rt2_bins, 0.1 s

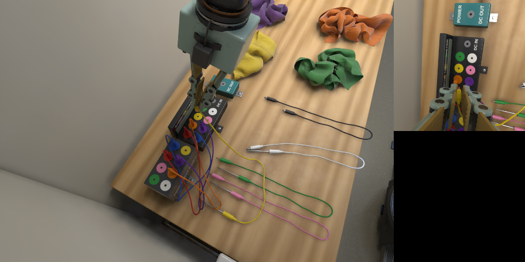R 1037 280 164, 24 14 -96, -97 3 -24, 10. Base. Camera 825 552 615, 34 -36 -87, -87 -47 -14

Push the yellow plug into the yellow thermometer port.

0 134 121 124 143 141 111 255 128 128 128
